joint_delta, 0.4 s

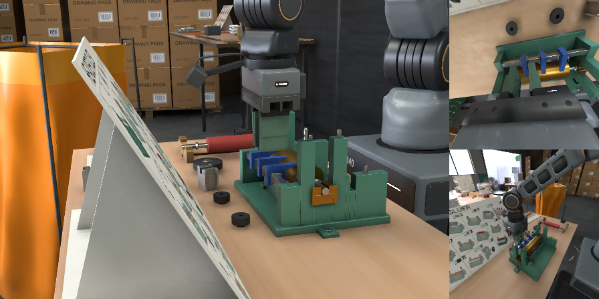R joints -31 22 103 -1 56 31, 444 225 118, -1 -2 -100, 1 -100 2, 18. Torso joints 428. Base. Camera 675 927 297, -22 -94 -25, -97 23 -3

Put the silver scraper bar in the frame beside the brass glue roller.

R500486487500529499500
